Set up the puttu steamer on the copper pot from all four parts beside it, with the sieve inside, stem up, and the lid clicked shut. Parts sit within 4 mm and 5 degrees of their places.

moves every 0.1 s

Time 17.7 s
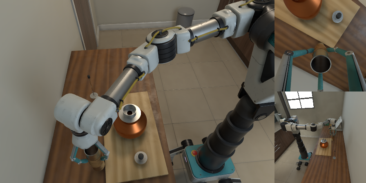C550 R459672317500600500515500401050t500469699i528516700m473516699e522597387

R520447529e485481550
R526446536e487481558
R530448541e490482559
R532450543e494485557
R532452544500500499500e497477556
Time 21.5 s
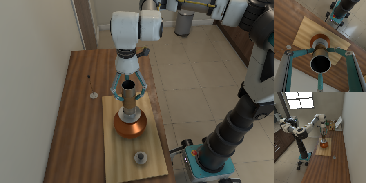C550 R492641365500600500515500401050t500469699i528516699m473516699e522582450

R501505499
R502505499
R502506499
R502506499i474482490m526485491
R501505499
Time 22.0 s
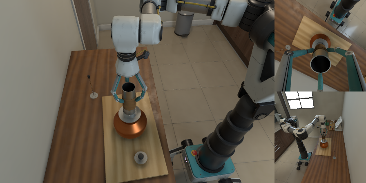C550 R492644365500600500515500401050t500469699i528516699m473516699e522584451

R501503499
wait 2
Rt500513498i482488495m517490496
R501498499t500503499i496497499m504498499
Rt500499500i501500500m499500500
R501497499t500499500i501501500m499501500
R502493499t500499500i501501500m499501500
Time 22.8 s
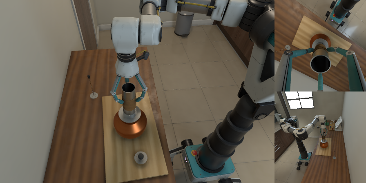C550 R491644365500600500515500401055t500467699i530517699m471517699e522584451

R502487499t500498500i502501500m498501500
R502474499t500493500i506503500m494503500e500485500
R501462499t500488500i510506500m489506500
R501452498e501470497
R502452499e503464498
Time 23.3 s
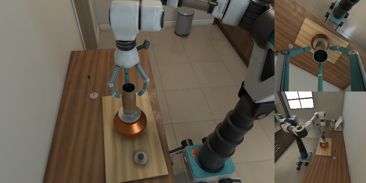C550 R491631365500600500515500401079t500454699i540523699m461523699e522578450

R502460499t500498500e504466499
R502471499
R502483498
hold
R501497499
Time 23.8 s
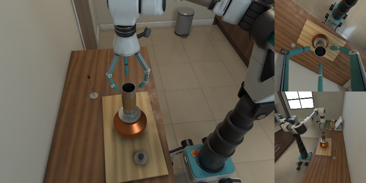C550 R492622365500600500515500401080t500453699i540524699m460524699e523568449

hold
hold
hold
R499493501t500503500i498498500m502498500
R494489506t500508500i493496500m507495500
R482491518t500512500i490494500m510494500
